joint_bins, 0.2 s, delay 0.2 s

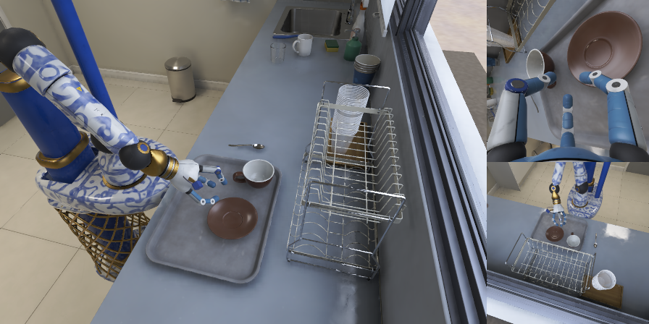R joints 124 19 95 141 -130 -26 -104, 431 -73 1000, 62 35 -71, -62 -34 -71, 42, tips 0 -29 147, 25 15 146, -25 14 147. Torso joints 505. Camera 671 -597 1660, -20 68 -70, 97 26 -3

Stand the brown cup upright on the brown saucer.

135 119 163 114 83 123 199 75 128 128 128 128 128 128 128 128 128 127
